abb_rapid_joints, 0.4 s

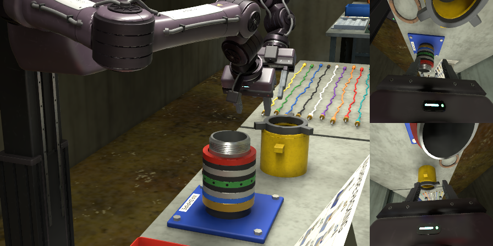R joints 79 27 -84 100 -58 3 70, 450 90 237, -2 59 -80, -100 -2 0, 56. L joints 102 75 -110 107 -58 31 39, 447 241 238, 1 -60 -80, 100 2 0, 56. Torso joints 827. Camera 746 -1100 583, -35 89 -30, 93 36 0
T_ROB_R: MoveAbsJ [79.1,27.2,-84.0,100.4,-58.3,3.0,69.5], vmax, fine, tool0;
T_ROB_R: g_MoveTo 55.9;
T_ROB_L: MoveAbsJ [102.3,74.9,-110.5,107.2,-58.4,30.6,38.9], vmax, fine, tool0;
T_ROB_L: g_MoveTo 55.9;
Set_torso [827.5];

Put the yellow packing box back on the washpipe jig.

T_ROB_R: MoveAbsJ [81.1,10.5,-85.1,85.1,-58.3,1.8,70.9], vmax, fine, tool0;
T_ROB_L: MoveAbsJ [104.4,75.2,-112.0,90.7,-69.7,37.5,20.5], vmax, fine, tool0;
